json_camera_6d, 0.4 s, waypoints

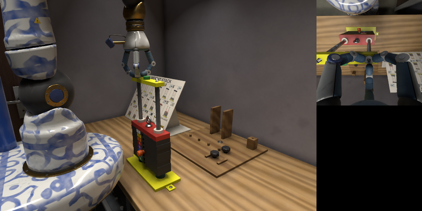R -68 -96 695, 4 96 28, -3 -28 96, 18, tips 0 -18 132, 15 8 132, -14 8 131. Base. Camera 431, -3 -96 -28
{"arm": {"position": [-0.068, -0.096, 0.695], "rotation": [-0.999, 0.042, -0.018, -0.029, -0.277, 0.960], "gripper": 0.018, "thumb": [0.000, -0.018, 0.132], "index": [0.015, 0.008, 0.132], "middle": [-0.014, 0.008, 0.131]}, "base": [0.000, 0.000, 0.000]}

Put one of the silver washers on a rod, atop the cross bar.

{"arm": {"position": [-0.068, -0.096, 0.695], "rotation": [-0.999, 0.043, -0.018, -0.029, -0.277, 0.960], "gripper": 0.023, "thumb": [0.000, -0.021, 0.132], "index": [0.017, 0.009, 0.132], "middle": [-0.016, 0.010, 0.131]}, "base": [0.000, 0.000, 0.000]}
